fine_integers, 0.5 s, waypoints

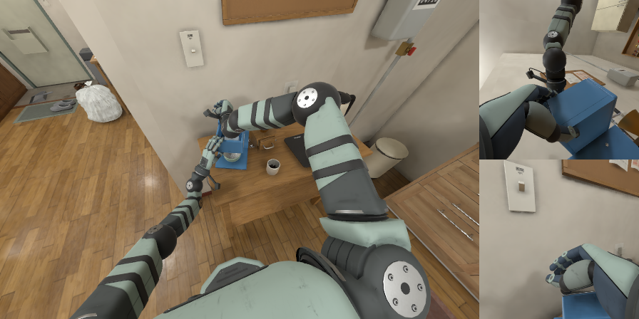R 732 -135 253, 76 41 -50, 61 -72 34, 6, tips 14 29 105, 20 47 105, 5 48 105, -8 34 56. L 590 -113 159, 58 -81 -5, -3 4 -100, 62, tips 13 -7 105, 18 -86 105, 3 -77 105, -11 -85 102. Camera 125 -26 670, 58 -21 -79, -34 -94 0
73185,-13543,25252,-24136,-11571,-15532,588,1372,2898,10498,1974,4717,10485,544,4775,10528,-844,3374,5581,59001,-11341,15914,-6105,19219,-18252,6243,1320,-685,10461,1818,-8650,10494,280,-7726,10484,-1055,-8457,10222

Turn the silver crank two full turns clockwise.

74587,-20792,25204,-24176,-11576,-15557,280,1243,3215,10418,1956,4713,10559,547,4783,10527,-845,3381,5586,58962,-11295,15668,-6156,19204,-18270,4744,1384,-2550,10260,1611,-7650,10694,324,-6887,10426,-1055,-8032,10276
